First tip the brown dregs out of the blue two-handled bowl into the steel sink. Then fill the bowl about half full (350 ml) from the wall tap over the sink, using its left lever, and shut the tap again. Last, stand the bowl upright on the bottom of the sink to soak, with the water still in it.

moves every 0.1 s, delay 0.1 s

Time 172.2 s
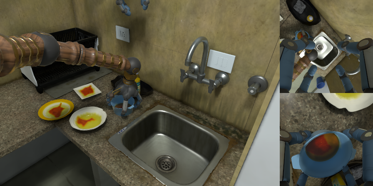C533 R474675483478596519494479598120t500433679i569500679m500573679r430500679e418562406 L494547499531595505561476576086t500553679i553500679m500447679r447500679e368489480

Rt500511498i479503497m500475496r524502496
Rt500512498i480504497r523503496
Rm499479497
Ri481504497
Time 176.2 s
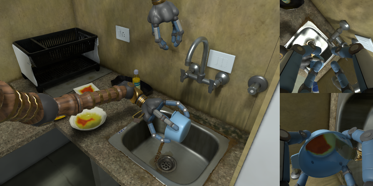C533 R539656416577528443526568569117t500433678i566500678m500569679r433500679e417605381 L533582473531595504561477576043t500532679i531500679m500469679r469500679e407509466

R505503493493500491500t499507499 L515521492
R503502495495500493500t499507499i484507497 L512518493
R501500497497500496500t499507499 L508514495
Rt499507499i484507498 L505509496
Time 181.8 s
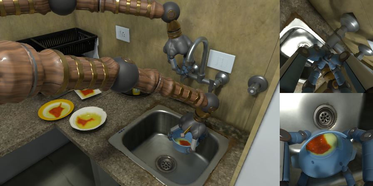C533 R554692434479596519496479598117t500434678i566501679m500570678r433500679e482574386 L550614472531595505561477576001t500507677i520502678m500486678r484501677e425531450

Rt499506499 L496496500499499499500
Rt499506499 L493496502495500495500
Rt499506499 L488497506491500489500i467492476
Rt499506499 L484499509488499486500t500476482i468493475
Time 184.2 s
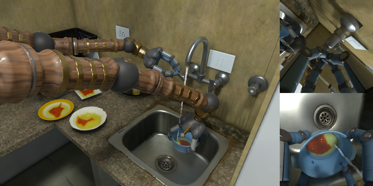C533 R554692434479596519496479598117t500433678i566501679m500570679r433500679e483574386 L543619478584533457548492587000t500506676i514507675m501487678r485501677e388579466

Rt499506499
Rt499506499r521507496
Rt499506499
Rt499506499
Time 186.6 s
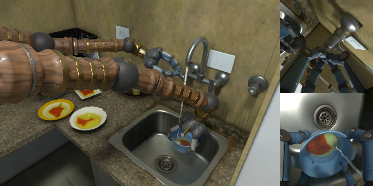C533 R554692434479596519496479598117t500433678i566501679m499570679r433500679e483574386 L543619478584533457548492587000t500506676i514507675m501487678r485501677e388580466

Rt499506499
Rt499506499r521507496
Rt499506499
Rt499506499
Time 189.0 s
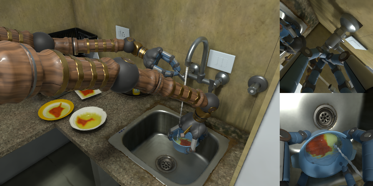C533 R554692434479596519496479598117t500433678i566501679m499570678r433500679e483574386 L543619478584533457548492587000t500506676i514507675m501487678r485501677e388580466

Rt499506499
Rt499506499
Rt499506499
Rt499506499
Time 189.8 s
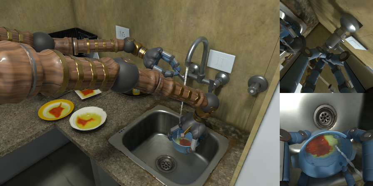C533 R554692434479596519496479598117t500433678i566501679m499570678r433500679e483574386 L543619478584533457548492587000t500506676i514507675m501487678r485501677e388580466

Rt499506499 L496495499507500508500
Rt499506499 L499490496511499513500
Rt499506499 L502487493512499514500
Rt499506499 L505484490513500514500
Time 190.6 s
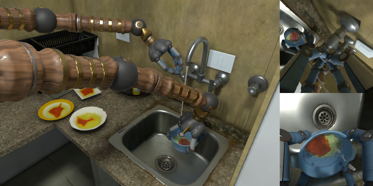C533 R553692435479596519496480598117t500433678i566501679m499570678r433500679e482574387 L546615476568567471551484584000t500506676i513507674m505486678r488500675e396553473

R499497497t499506499 L510490485513500514500
Rt499506499 L510492485513500514500
Rt499506499 L511493485513500514500
Rt499506499 L511495485513500514500
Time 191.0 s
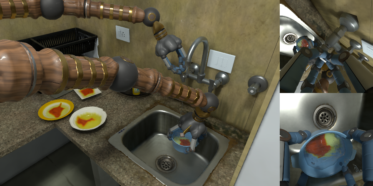C533 R553692434479596519496480598117t500433678i566501679m499570678r433500679e482574386 L549613473549586488557479580000t500506676i513507674m506486678r489499675e413535462

Rt499506499 L511496485513500514500
R499498499t499506499 L510497486512500512500
Rt499506499 L510497485507500506500
Rt499506499 L510497485
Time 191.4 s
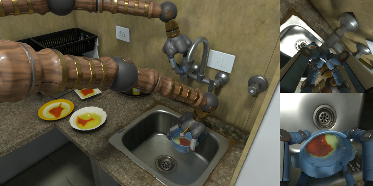C533 R553692434479596519496479598117t500433678i566501679m499570678r433500679e482574386 L551613471532595502560478577000t500506676i513507674m506486678r489499675e426531449

Rt499506499m498477497 Lr533501473
Rt499506499 L504498491500500499500m489539468
Rt499506499
Rt499506499
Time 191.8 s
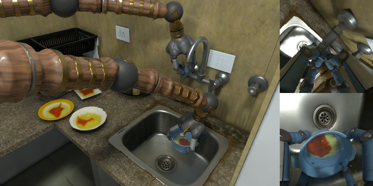C533 R553693435479596519496480598117t500433678i566501679m499570679r433500679e483574386 L553613470530595504561477576000t500505675i513507674m511486677r489498675e429532444

R498498497t499506499 Lt500485489i478496485m495528481r522502484
R494502495t499506499 L501498495t500496498i494499497m498507497r506500497
R488506493t499506499 L500498497t500501500i501500500m500499500r499500500
R483510490t499506499 L499498499t500502500m498499500
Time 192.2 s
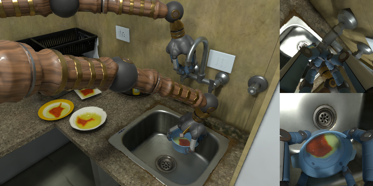C533 R553693434479596519496479598117t500433678i566501679m499570679r433500679e481574387 L553613469530595504561477576000t500505676i514508675m513486677r488498675e430532444

R479512489t499506499 L499499500t500502499i500499499m497499499r500500499
R476514489t499506499 L497499502t500502500i500499499m498499499r499500499
R473516489t499507499 L495499502t500510501i507497501m495495500r494500500
R474517488t499507499 L494498502t500517502i515496502m492488500r486501501
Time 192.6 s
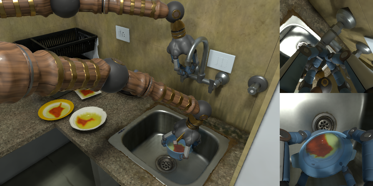C533 R545700429479596520497479598117t500433678i566501679m499570679r433500679e473577390 L554613469530595504561477576006t500508675i517508675m512482678r485498676e430532444

R477518488t499506499 L493498502t500523503i520496503m490481500r481501503
R482518490t499506499e493516494 L493498501t500517502i520495503m493487501r485502503
R486519491t499506499 L494497498i511495502m496494501r493501502
R491519494t499506499 L493492498i502497501
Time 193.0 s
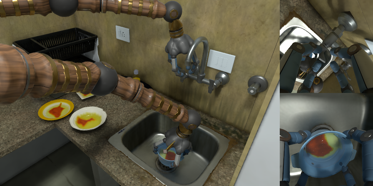C533 R535709425479596520496479598117t500433678i566501679m499570679r433500679e465581391 L552613471531595504560477576044t500530678i536503678m501466678r468499678e428531447

R495518497t499507499 L490485499t500501500i497498500
R497516498500500500500t499507499 L485477501i495500500
R498513499t499506499 L481469502i495500500
R499508499t499506499 L476463505
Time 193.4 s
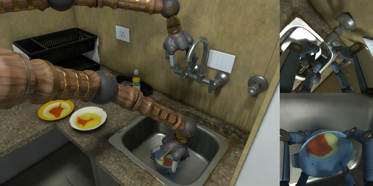C533 R533718423478596519496480598117t500433678i566501679m499570679r433500679e467587387 L549607471531595505560476576048t500533679i537500679m500466679r467500679e423526453

R499504500t500513498i477499496m501474496r523500496 L472458508
R499502499 L470455510
R498501499 L469455511
Rt500514498 L469455511
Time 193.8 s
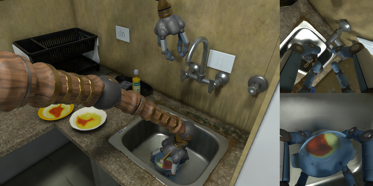C533 R533721423478596519496480598116t500433679i566500679m500569679r433499679e469589384 L538590474531595505560476576048t500533679i534500679m500466679r467500679e411514464

L471458510
L476465508
L483475506
L492487503
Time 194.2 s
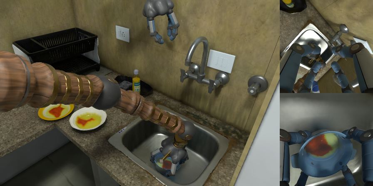C533 R532722423479596519496480598115t500434679i566499679m500568679r433499679e469589384 L526573479532595505560476576048t500533679i534500679m500466679r467500679e399503471

hold
hold
L499499498
hold
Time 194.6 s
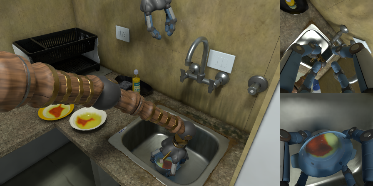C533 R533722423479596519496480598115t500434679i566499679m500568679r433499679e469589384 L524570480531595504561477576048t500533679i534500679m500466679r467500679e397501471

R499497499500500500500
hold
L499499499
hold
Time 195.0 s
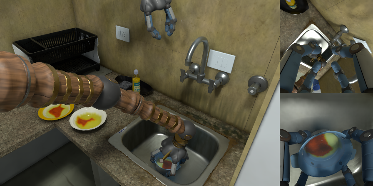C533 R533722423479596518496481598115t500433679i566499679m500568679r433499679e469589385 L524570480531595504561477576048t500533679i534500679m500466679r467500679e397501471

hold
R499499499t500508499i487501498m500486498r513501498
Rt500501500i499500500m500499500r501500500
Rt500499500i501500500m500501500r499500500
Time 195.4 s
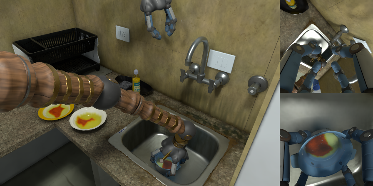C533 R533722423479596518496480598115t500433679i566499679m500568679r433499679e469589384 L524570480531595504561477576048t500533679i534500679m500466679r467500679e397501471

Rt500498500i501500500m500501500r499500500
Rt500498500i501500500m500501500r499500500
Rt500497500i502500500m500502500r498500500
Rt500493500i508500500m500507500r492500500
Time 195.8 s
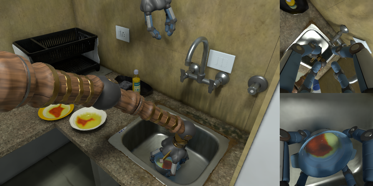C533 R533722423479596518496481598120t500431679i569499679m500571679r430499679e469589384 L524570480531595504561477576048t500533679i534500679m500466679r467500679e397501471

Rt500488500i515500500m500514500r487501500
Rt500489500i512501500m500511500
Rm500506500
Rm500501500
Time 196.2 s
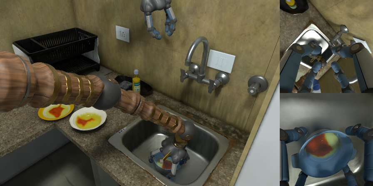C533 R533722423479596518496480598143t500420679i581499679m500582679r419500679e469589384 L524570480531595504561477576048t500533679i534500679m500466679r467500679e397501471

hold
R499495499t500497500i503500500m500503500r497500500
R499487499501500500500
R499478499t500496500i504500500m500503500r496500500
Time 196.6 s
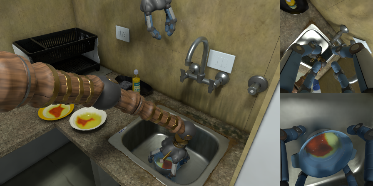C533 R533721423479596519496480598147t500417679i583500679m500583679r417500679e468589385 L524570480531595504561477576048t500533679i534500679m500466679r467500679e397501471

R499470499t500496500i504500500m500504500r496500500
R499464500r496500500
R498461499t500495500i505500500m500505500r495500500
R497460497t500497500i503500500m500503500r497500500
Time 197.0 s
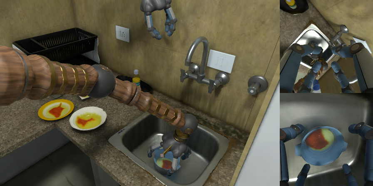C533 R533709423479596520497479598156t500412679i588500679m500588679r412500679e463581392 L524570480531595504561477576048t500533679i534500679m500466679r467500679e397501471

R495457495t500496500i504500500m500504500r496500500
R493454492t500498500e485478515
R491452490e483478514
R490452489e485476513
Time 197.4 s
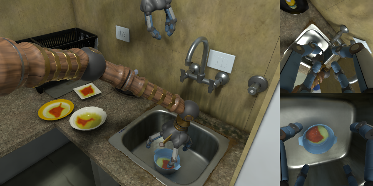C533 R530688421479596520497479598165t500407679i592500679m500592679r408500679e452568402 L524570480531595504561477576048t500533679i534500679m500466679r467500679e397501471

R491452490e487476511
R492457490
R493465492
R495476494
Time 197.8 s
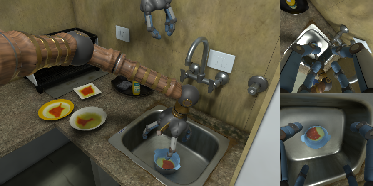C533 R527670417479596520497479598166t500407679i592500679m500592679r407500679e446559406 L524570480531595504561477576048t500533679i534500679m500466679r467500679e397501471

R498489497
hold
hold
hold
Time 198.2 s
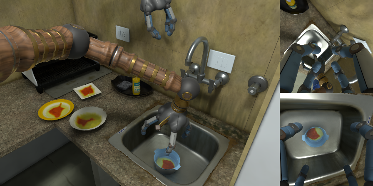C533 R526664416479596519496479598166t500407679i592500679m500592679r407500679e444556407 L524570480531595504561477576048t500533679i534500679m500466679r467500679e397501471

hold
hold
R500500499
hold
